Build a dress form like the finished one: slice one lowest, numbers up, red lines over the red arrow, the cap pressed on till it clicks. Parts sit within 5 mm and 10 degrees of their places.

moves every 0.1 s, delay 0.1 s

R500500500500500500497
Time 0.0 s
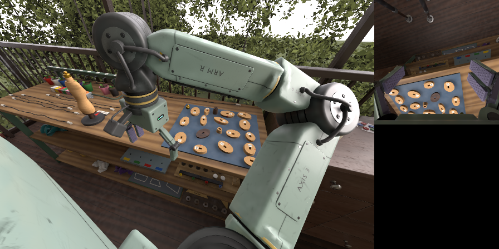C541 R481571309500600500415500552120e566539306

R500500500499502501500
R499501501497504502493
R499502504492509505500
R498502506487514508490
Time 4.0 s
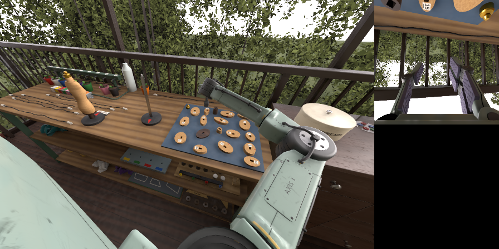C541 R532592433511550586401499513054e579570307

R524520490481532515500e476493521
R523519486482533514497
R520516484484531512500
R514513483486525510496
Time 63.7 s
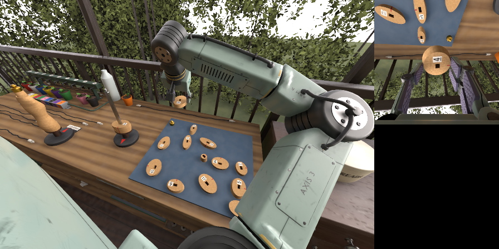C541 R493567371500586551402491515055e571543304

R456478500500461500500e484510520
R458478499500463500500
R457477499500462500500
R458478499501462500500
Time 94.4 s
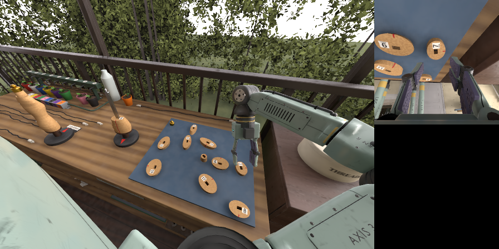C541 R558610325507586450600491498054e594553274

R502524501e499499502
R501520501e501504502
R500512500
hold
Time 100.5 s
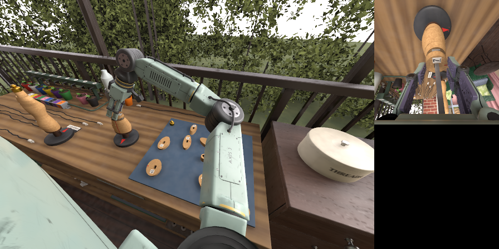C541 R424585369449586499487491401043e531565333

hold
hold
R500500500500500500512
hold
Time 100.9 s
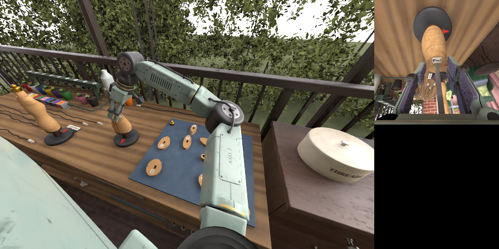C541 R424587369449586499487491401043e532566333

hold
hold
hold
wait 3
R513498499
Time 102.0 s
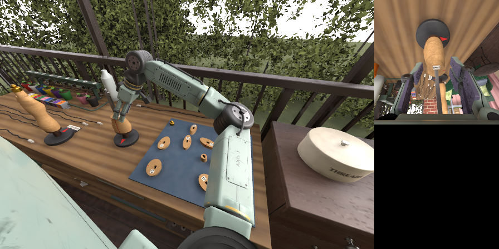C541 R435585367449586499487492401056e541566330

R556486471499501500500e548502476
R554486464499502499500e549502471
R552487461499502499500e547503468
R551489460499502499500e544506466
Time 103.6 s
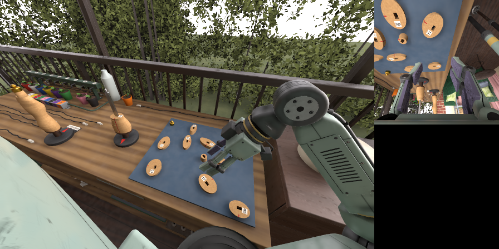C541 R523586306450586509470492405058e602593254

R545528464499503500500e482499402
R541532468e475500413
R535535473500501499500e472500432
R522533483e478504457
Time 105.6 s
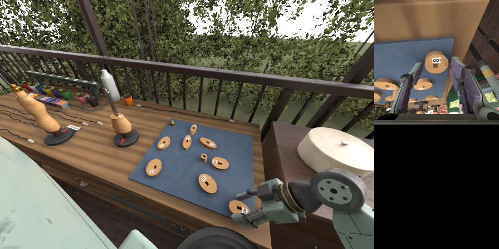C541 R547619287450586511465491407054e586603199

hold
hold
hold
R500500500500500500493
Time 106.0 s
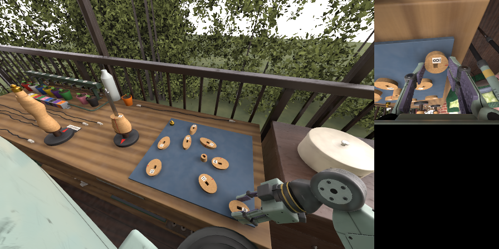C541 R547619287450586511465491407047e586603199

R500500500500500500504
hold
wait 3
R498486501
R494471504
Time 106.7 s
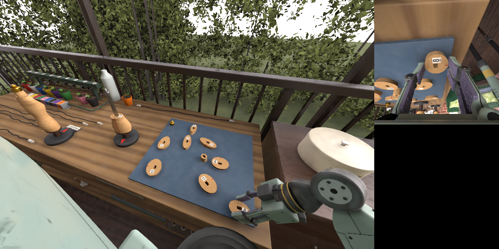C541 R547619287450586511465491407047e586603199

R483461512e520466521
R471457520500499500500e525456533
R460461527e525452546
R452466532500498501500
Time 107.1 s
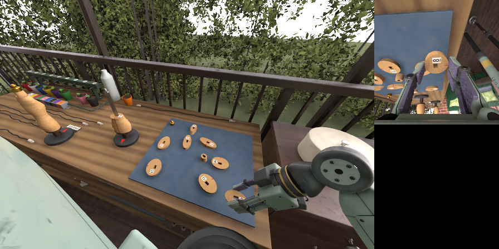C541 R540604292451587510465491407047e594589207

R448469535500497501500e519453566
R447470536501497502500e511453566
R448470535501497502500e502453566
R449470535501497501500e494455568
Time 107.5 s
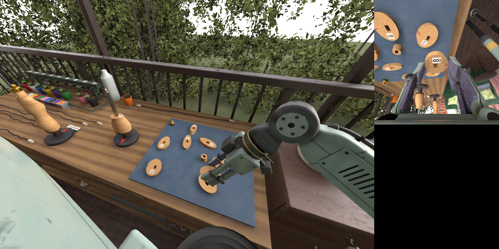C541 R519591305451587508468491406047e601569234

R449471535501496501500e487458567
R447470536501496501500e482471575
R447470535501497501500e477487581
R447470535501497501500e471491578
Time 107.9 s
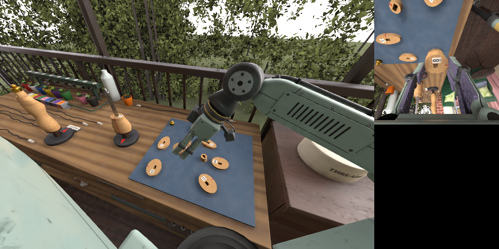C541 R495577322451587505474491404047e594551273

R449470535501497501500e464492572
R449470535501497501500e457497570
R449471535501497501500e452498564
R447471535501497500500e446495558
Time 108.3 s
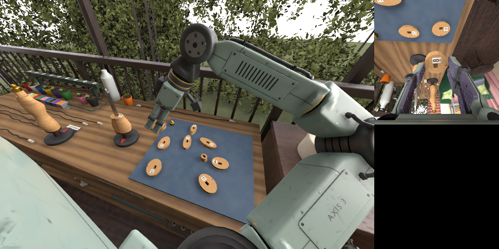C541 R476566334450587503479491403047e581548295

R448471534501497500500e442497551
R449472534501497501500e440494541
R448475536501497501500e437492534
R446478537501498500500e432494530
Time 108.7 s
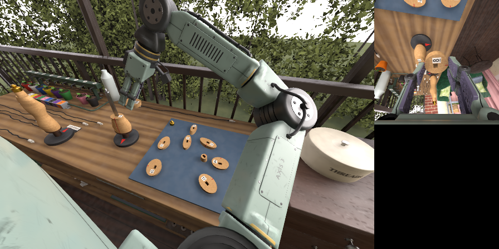C541 R452552350450586500485490402046e550545320

R446486537501499500500e433494523
R449493535501499501500e440493513
R458497529
R470500520
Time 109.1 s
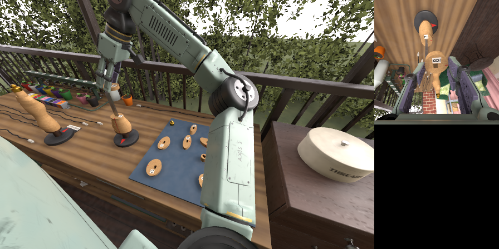C541 R432547363450586498487490401046e528543327

R485500511
hold
hold
hold
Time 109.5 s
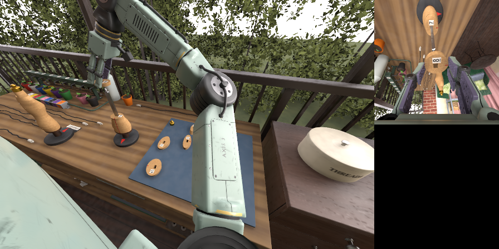C541 R424547368449586499487491401046e519543328

R499508501
R500515501
R500517501
R501514501
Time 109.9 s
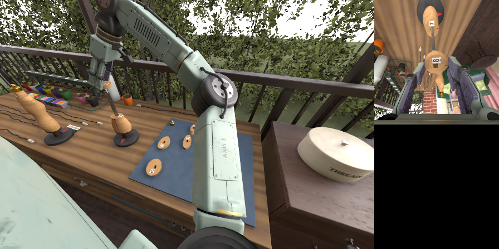C541 R424550369449586499487491401046e520544328

R500512500e506504501
R500514500
R500520500
R500528500
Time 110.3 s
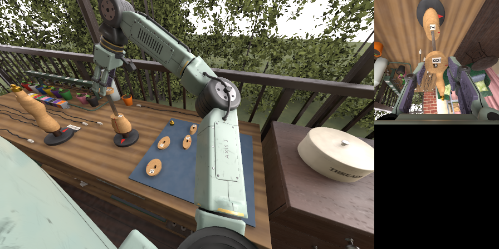C541 R424557369449586499487491401046e524549330

R500536501
R500541500e515520504
R501543500
R501539500
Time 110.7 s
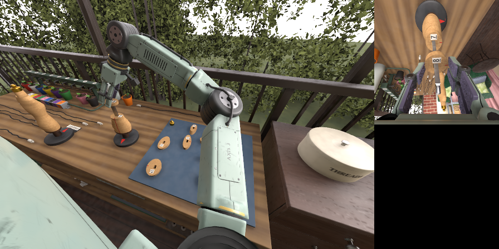C541 R424570369449586499487491401047e528555331

R500531500
R500519500
R500509500
hold
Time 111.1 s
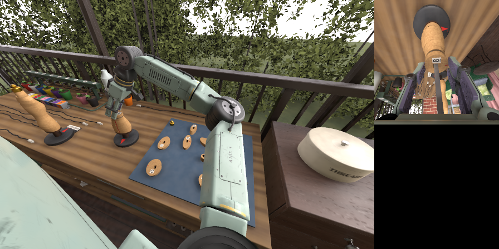C541 R424584369449586499487491401046e531563333

hold
R500500500500500500512
hold
hold
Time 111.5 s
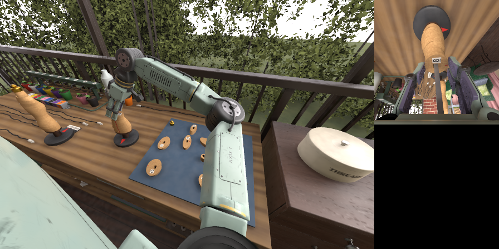C541 R424584369449586499487491401048e531563333

hold
hold
hold
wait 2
R513498499e513497496
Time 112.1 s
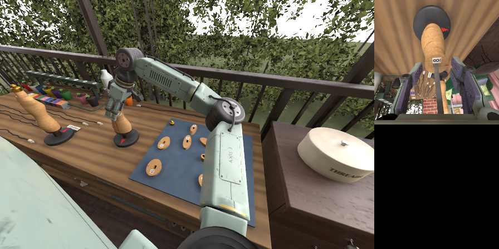C541 R424584369449586499487491401059e531563333

R529496496
R546495493500501500500
R556496489500504500503e550503482
R560500486500515499503e559499473
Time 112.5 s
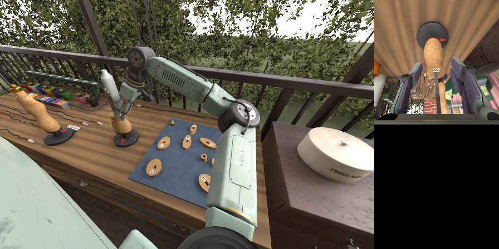C541 R442582366449586501484492402059e548564328

R556504483500526499500e559495466
R548507484499533500500e552490463
R541509485499537500504e542483463
R537508486499538500500e532477464
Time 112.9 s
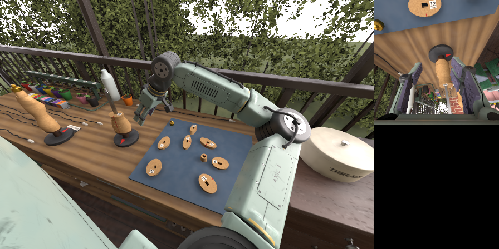C541 R460584360453586520449491414062e566562317

R536508486499538500500e525474465
R536508487499537500500e518473467
R536508487499538500503e513478473
R537508486499539499500e508490484
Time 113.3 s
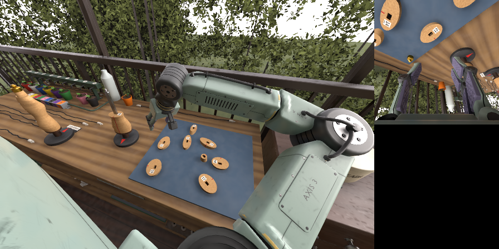C541 R476588355470586541411491454064e578552302

R536508486500538500500e505500493
R536508486500538500500e503504499
R536508486499538500500e500496498
R536508485499538500500
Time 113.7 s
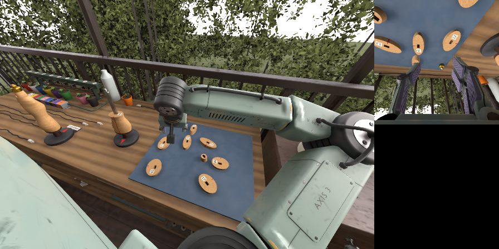C541 R492591349496586551401491509066e581550297

R536507485499538499503
R536507485499539499500
R536508485499539500500e494480491
R536508484500538500500e496482489
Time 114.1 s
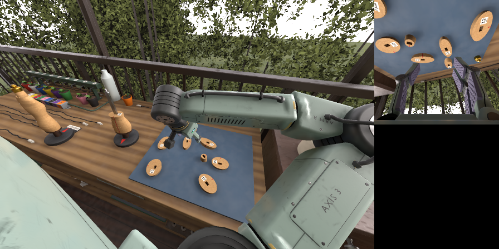C541 R507595342524586545421491560069e580543293

R536508484500538500500e497485490
R537508483499538500500e499488489
R539509483499538500500
R539514483500532500500
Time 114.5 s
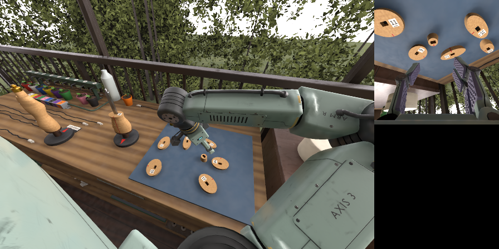C541 R523598336544586525464491593069e580537288

R538521483500525499500
R526525488500515499500
R512525494500507500500
R503516498
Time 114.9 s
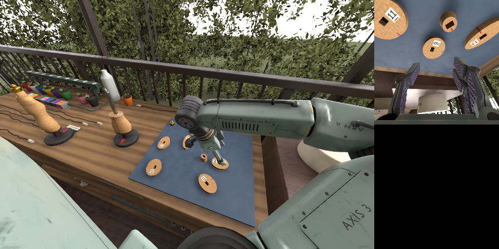C541 R536607330550586510495491599069e584539282

hold
hold
hold
hold
hold
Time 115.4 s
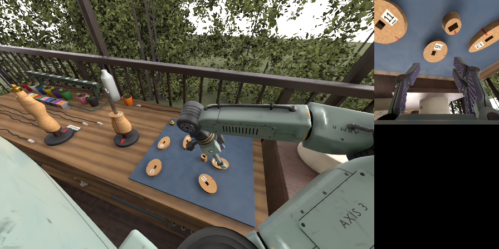C541 R536610329550586510496491600069e585540282

R500500501
hold
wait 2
R500511500
R500521499
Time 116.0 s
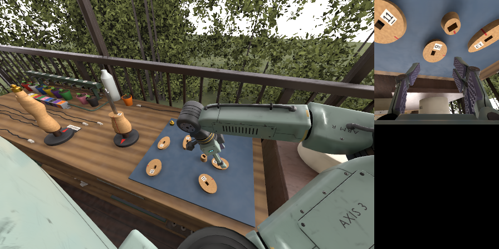C541 R536610330550586510496491599069e585540283

R500524499e500507507
R500520500
R500511500500499500500
hold
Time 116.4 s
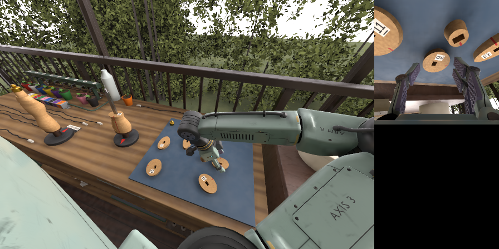C541 R536618330550586510496491600069e585543285

hold
R500500500500500500484
hold
hold
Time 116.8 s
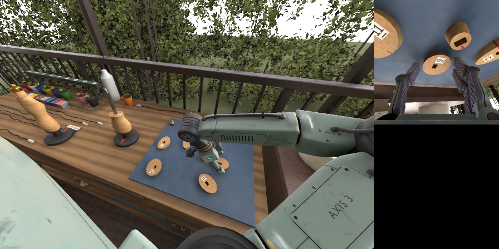C541 R536619330550586510495491599068e585544286

hold
hold
R500500500500500500493
hold
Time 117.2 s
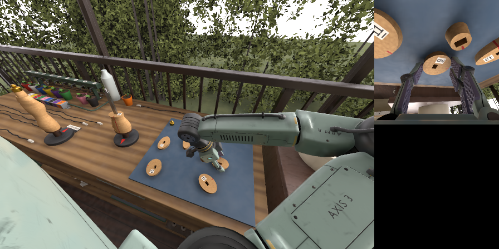C541 R536620330550586510495491599056e585544286

hold
R498487501
R495472502
R484459506500495500500
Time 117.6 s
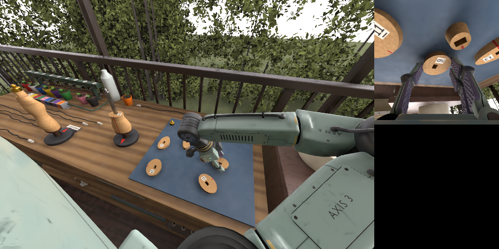C541 R536618330550586510495491599056e585543285

R472455511500488500500e484480507
R462458515500478500500
R458466517500470500500
R460472516500464500500
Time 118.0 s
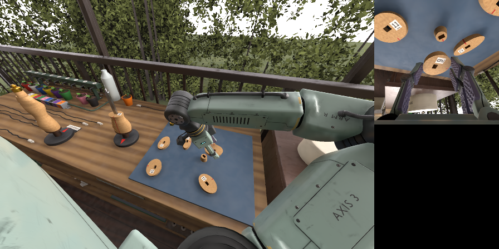C541 R523598335546586522472491596056e578536289

R463476515500463500500
R465478514500462500500
R466479514500463500500e501511508
R465478514500463500500e501512509
